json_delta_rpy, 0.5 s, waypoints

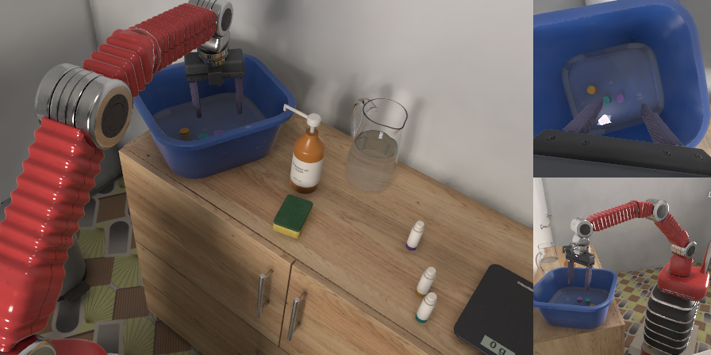R 666 -364 124, 13 -8 -99, 0 -100 8, 87. Camera -373 -304 931, 70 -13 -71, -12 -99 6

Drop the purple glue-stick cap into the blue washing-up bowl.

{"arm": {"position": {"x": -18.6, "y": 10.4, "z": 103.5}, "rotation": {"roll": 0.1, "pitch": 0.1, "yaw": 0.0}, "grip": 1.00}}
